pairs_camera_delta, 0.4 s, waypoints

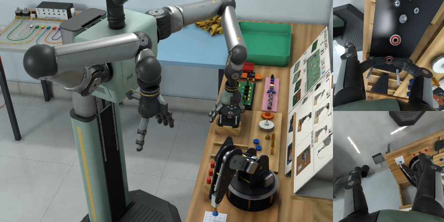R -43 70 1568, 4 82 57, 54 -50 68, 126, tips 0 -75 145, 23 74 147, 0 74 147, -23 74 147. L 278 29 2212, -1 82 57, 100 2 -2, 14, tips 0 18 129, 23 -82 144, 0 -14 131, -23 -79 145. Camera 1353, -4 -82 -57

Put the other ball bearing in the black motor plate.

R: position x=+0 y=+0 z=+0 index index_x=+0 index_y=+0 index_z=+0 | L: position x=+0 y=+1 z=-1 grip=-14 thumb thumb_x=+0 thumb_y=-15 thumb_z=-10 index index_x=+0 index_y=-5 index_z=-4 middle middle_x=+0 middle_y=+23 middle_z=-16 ring ring_x=+0 ring_y=+0 ring_z=+0
